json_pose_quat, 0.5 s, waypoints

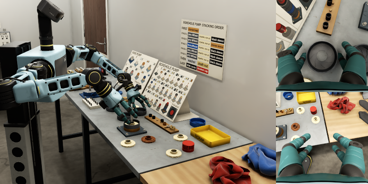R 476 -329 240, 60 22 -77, 34 -94 0, 56, tips 19 -36 131, 19 36 131, -19 36 131, -19 -36 131. L 501 287 34, 49 -42 -77, -64 -77 0, 100, tips 19 58 131, 19 -58 131, -19 -50 132, -19 51 133. Base. Camera 572 -1493 708, -5 95 -30, 100 5 0
{"right": {"position": [0.476, -0.329, 0.240], "rotation": [0.060, -0.926, -0.161, -0.336], "gripper": 0.056, "thumb": [0.019, -0.036, 0.131], "index": [0.019, 0.036, 0.131], "middle": [-0.019, 0.036, 0.131], "ring": [-0.019, -0.036, 0.131]}, "left": {"position": [0.501, 0.287, 0.034], "rotation": [0.118, 0.883, -0.321, 0.321], "gripper": 0.100, "thumb": [0.019, 0.058, 0.131], "index": [0.019, -0.058, 0.131], "middle": [-0.019, -0.050, 0.132], "ring": [-0.019, 0.051, 0.133]}, "base": [0.000, 0.000, 0.000]}

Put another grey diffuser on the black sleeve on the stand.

{"right": {"gripper": 0.057, "thumb": [0.019, -0.037, 0.131], "index": [0.019, 0.037, 0.131], "middle": [-0.019, 0.037, 0.131]}, "left": {"position": [0.501, 0.284, 0.056], "middle": [-0.019, -0.032, 0.134], "ring": [-0.019, 0.032, 0.134]}}
